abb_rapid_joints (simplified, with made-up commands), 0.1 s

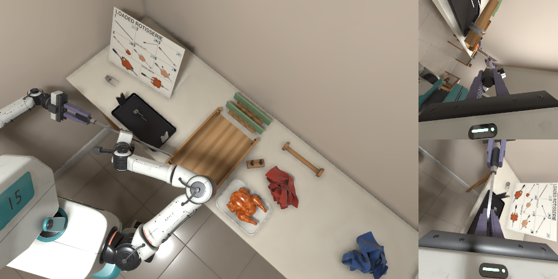R joints 116 35 -108 128 -116 53 14, 461 -11 201, 54 40 -74, 83 -9 55, 7. L joints 74 52 -97 66 4 85 20, 486 164 193, -14 -99 4, 67 -6 74, 27. Torso joints 391. Base. Camera 169 -391 1286, 33 1 -94, 27 -96 9
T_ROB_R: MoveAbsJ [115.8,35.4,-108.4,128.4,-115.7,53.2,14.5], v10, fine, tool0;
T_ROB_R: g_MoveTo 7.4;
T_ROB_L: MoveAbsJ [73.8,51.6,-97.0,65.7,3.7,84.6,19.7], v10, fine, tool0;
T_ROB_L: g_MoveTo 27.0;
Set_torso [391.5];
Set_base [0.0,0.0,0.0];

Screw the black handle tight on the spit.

T_ROB_R: MoveAbsJ [115.9,35.2,-108.3,128.4,-115.5,53.4,14.4], v20, fine, tool0;
T_ROB_R: g_MoveTo 0.0;
T_ROB_L: MoveAbsJ [70.2,51.9,-90.2,65.9,-0.9,84.2,-5.0], v300, fine, tool0;
T_ROB_L: g_MoveTo 0.0;
